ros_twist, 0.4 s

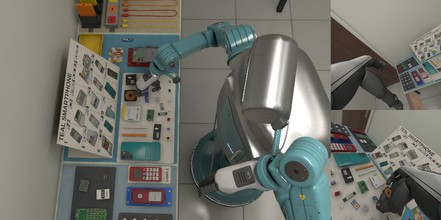R 376 -272 934, -2 12 -99, 99 13 0, 17, tips 17 25 106, 17 70 107, 6 44 74. L 256 198 1483, 0 0 -100, -100 0 0, 96, tips 15 12 123, 21 -106 124, 4 -106 125. Base. Camera 387 268 2296, -4 -32 -95, -97 24 -4

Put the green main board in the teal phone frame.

right_twist: {linear: {x: 0.022, y: 0.090, z: -0.112}, angular: {x: -0.01, y: -0.01, z: -0.73}}
right_gripper: {position: 0.016}
right_thumb: {thumb_x: 0.000, thumb_y: -0.003, thumb_z: 0.004}
right_index: {index_x: 0.000, index_y: 0.003, index_z: 0.004}
right_middle: {middle_x: 0.000, middle_y: 0.000, middle_z: 0.000}
left_twist: {linear: {x: 0.000, y: 0.000, z: 0.000}, angular: {x: 0.00, y: 0.00, z: 0.00}}
left_gripper: {position: 0.096}
left_thumb: {thumb_x: 0.000, thumb_y: 0.000, thumb_z: 0.000}
left_index: {index_x: 0.000, index_y: 0.000, index_z: 0.000}
left_middle: {middle_x: 0.000, middle_y: 0.000, middle_z: 0.000}
cmd_vel: {linear: {x: 0.001, y: -0.001}, angular: {z: 0.000}}
